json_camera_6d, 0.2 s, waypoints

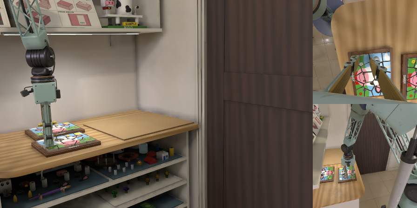R -444 147 1326, 3 98 18, -40 -16 90, 43. Base. Camera 425, -3 -98 -18
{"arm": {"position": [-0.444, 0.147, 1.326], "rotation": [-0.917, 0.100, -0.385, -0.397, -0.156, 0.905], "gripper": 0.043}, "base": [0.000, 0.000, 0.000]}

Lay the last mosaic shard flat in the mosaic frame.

{"arm": {"position": [-0.444, 0.148, 1.327], "rotation": [-0.917, 0.103, -0.385, -0.397, -0.160, 0.904], "gripper": 0.033}, "base": [0.000, 0.000, 0.000]}
